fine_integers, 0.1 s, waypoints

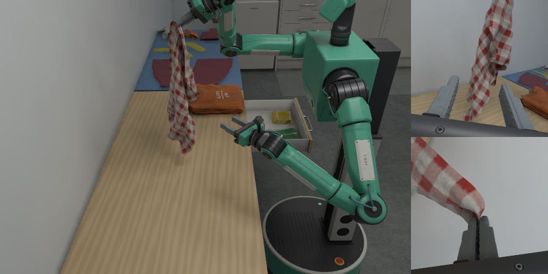R 683 -12 1464, 84 -4 -53, 44 62 65, 2. L 498 241 1158, 72 -69 6, -69 -72 0, 54. Base. Camera 548 1412 1896, 3 -82 -57, -100 -2 -3
68336,-1201,146350,9687,19473,4887,215,49799,24060,115811,17130,-6890,18244,5377,0,0,0

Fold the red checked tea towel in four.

68379,-1261,146183,10530,19164,5360,0,49811,24042,115839,17098,-6900,18239,5377,15,-3,0
